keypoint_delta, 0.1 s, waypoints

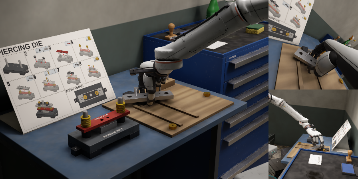R 45 602 1419, -5 96 27, -20 -27 94, 46, tips 22 32 177, 34 100 178, 9 100 178, -14 57 93, -31 56 84. Base. Camera 645, 0 38 93, 100 1 0

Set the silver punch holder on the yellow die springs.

R499500500498494515504504482t503534490i498482495m499484494r500500494l501501496 B499501500
